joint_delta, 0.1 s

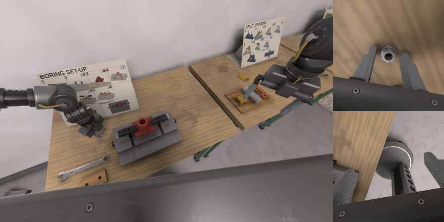R joints 155 56 -138 142 -71 27 -154, 334 -373 313, 0 0 -100, -64 -77 0, 110. L joints 90 44 -124 112 -58 -12 38, 436 324 16, 0 0 -100, 90 -44 0, 39. Torso joints 838. Base. Camera 120 -8 642, 55 -6 -83, -12 -99 0

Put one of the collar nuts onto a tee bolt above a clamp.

L500500500500500500501461 B500500500
